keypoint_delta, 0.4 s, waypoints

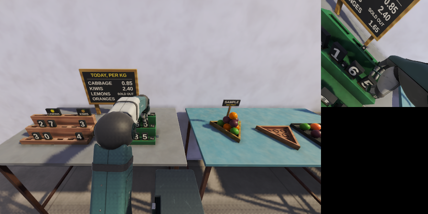R -105 490 716, 6 100 2, -3 -2 100, 27, tips 15 24 124, 24 66 125, 6 65 125. Base. Head -90 28. Camera 630, 0 47 88, 100 0 0

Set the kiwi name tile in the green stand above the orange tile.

R497430507495503504496499515t500499500i499504500m500505501 B500500500
